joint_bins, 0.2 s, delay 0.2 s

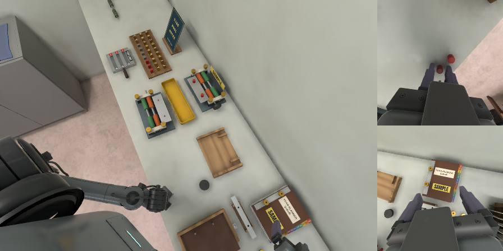R joints -34 -7 24 135 -43 -61 24, 331 -300 202, 57 0 -82, 0 -100 0, 94. L joints -24 31 -52 113 5 -75 -37, 119 113 19, 0 0 -100, -100 1 0, 28. Torso joints 595. Base. Head 42 69. Camera 202 37 902, 27 24 -93, 66 -75 0

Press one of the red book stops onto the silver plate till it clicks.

128 128 128 128 128 128 128 255 128 128 128 128 128 128 128 1 128 128 128 128 128 128
